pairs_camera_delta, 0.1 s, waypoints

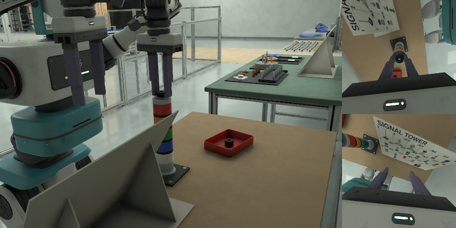R -180 -44 687, 4 94 33, -30 32 -90, 76. L -27 -65 903, 4 94 33, -80 -16 58, 35. Base. Camera 1265, -4 -94 -33

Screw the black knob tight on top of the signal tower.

R: position x=+0 y=+0 z=+0 | L: position x=+1 y=-1 z=+0 rotation rx=-1.3 ry=-26.1 rz=-8.8 | base forward=+1 left=+0 turn_left=+0.0
